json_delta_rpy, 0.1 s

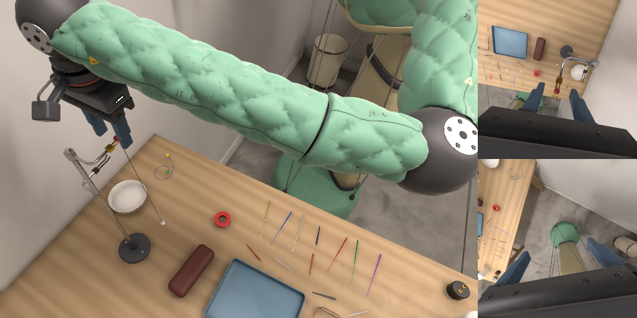R 443 39 562, 0 0 -100, 0 -100 0, 110. L 803 525 471, 0 0 -100, 79 -62 0, 49. Camera 649 914 880, -11 -59 -80, -99 16 2

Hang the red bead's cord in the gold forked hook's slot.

{"left": {"position": {"x": -3.0, "y": -4.1, "z": 10.7}, "rotation": {"roll": 0.1, "pitch": 0.1, "yaw": 0.0}, "grip": 0.81}}
